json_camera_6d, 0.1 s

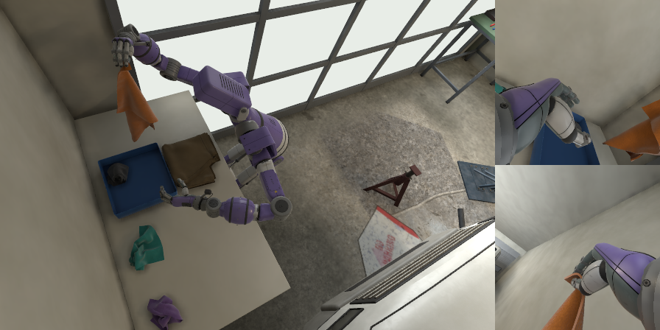R -457 -374 1043, 5 99 -16, 18 -17 -97, 0, tips 17 45 122, 22 61 126, 4 57 125, -13 53 122. L -342 90 1248, -57 -67 48, 82 -42 39, 66, tips 15 -6 124, 21 -88 126, 4 -88 125, -13 -88 122. Base. Camera 1469, 15 -46 -87
{"right": {"position": [-0.457, -0.374, 1.043], "rotation": [0.983, -0.020, 0.182, 0.176, -0.171, -0.969], "gripper": 0.000, "thumb": [0.017, 0.045, 0.122], "index": [0.022, 0.061, 0.126], "middle": [0.004, 0.057, 0.125], "ring": [-0.013, 0.053, 0.122]}, "left": {"position": [-0.342, 0.090, 1.248], "rotation": [0.059, -0.617, -0.784, 0.821, -0.417, 0.390], "gripper": 0.066, "thumb": [0.015, -0.006, 0.124], "index": [0.021, -0.088, 0.126], "middle": [0.004, -0.088, 0.125], "ring": [-0.013, -0.088, 0.122]}, "base": [0.000, 0.000, 0.000]}

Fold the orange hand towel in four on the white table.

{"right": {"position": [-0.443, -0.355, 1.035], "rotation": [0.972, -0.090, 0.217, 0.199, -0.173, -0.965], "gripper": 0.000, "thumb": [0.018, 0.062, 0.114], "index": [0.020, 0.044, 0.119], "middle": [0.005, 0.051, 0.122], "ring": [-0.013, 0.054, 0.122]}, "left": {"position": [-0.342, 0.086, 1.245], "rotation": [0.079, -0.583, -0.809, 0.806, -0.441, 0.396], "gripper": 0.067, "thumb": [0.015, -0.006, 0.124], "index": [0.021, -0.087, 0.126], "middle": [0.004, -0.088, 0.125], "ring": [-0.013, -0.089, 0.122]}, "base": [0.000, 0.000, 0.000]}
